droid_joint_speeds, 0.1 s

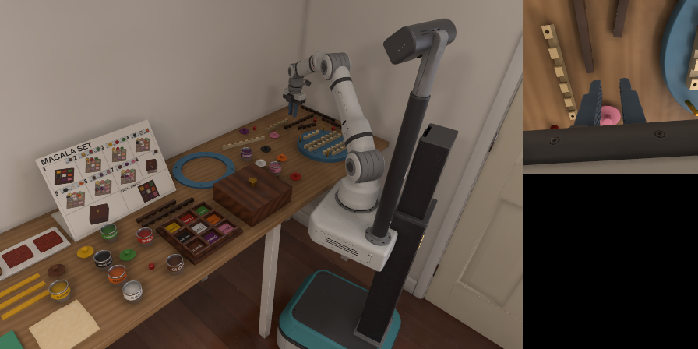R joints 39 46 73 0 61 64, 571 -411 961, 0 0 -100, -97 23 0, 19. Torso joints 509. Base. Camera -230 1211 1859, 42 -70 -58, -84 -54 5

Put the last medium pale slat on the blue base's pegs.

[-0.13, 0.58, -1.01, 0.03, 0.41, 0.05, 0.82, 0.000, 0.000, 0.000, 0.00]
